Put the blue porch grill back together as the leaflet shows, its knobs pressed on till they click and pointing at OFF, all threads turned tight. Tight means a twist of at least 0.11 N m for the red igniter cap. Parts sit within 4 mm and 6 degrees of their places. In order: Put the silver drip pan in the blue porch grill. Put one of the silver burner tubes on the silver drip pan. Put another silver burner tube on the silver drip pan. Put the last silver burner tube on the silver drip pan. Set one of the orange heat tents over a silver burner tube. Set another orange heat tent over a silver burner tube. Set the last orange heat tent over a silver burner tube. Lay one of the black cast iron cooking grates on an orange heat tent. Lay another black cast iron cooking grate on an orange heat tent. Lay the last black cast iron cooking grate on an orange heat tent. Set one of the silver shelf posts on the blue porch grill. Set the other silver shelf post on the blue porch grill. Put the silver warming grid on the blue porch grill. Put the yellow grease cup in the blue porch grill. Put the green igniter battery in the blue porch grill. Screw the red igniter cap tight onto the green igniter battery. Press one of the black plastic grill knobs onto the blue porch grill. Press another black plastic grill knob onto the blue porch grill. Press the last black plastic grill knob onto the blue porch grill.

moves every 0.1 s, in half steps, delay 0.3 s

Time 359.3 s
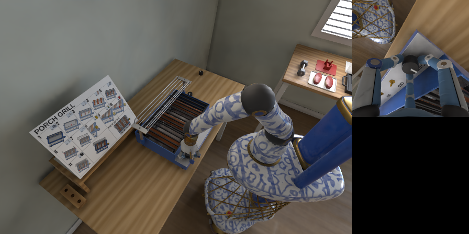C551 R525728369502600505410500544038t500473645i520516645m474513646e564598346

Ri509501501
Ri507501501m500501500
Rt500499500i506501502
hold
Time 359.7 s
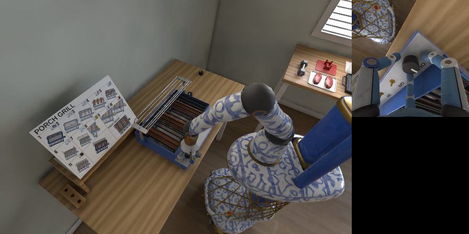C551 R525728369502600505410500544051t500467647i530517646m471516646e564598346

Ri504501502
R500498500t500498500i505502502m498501500
R500472500
R500440504500500500500
R509418525500506500500i498500499e556462506
R519418553500516500500i496499499e553462518
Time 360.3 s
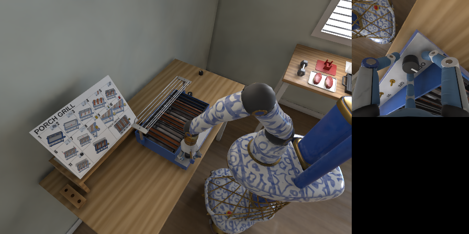C551 R525727369502600505410500544056t500465647i534518647m470517646e566596346

R527448585500526500500i496499499e530476532
R536480610500532500500e502492542
R540496623501534498500
R542498623501534498500i499500500
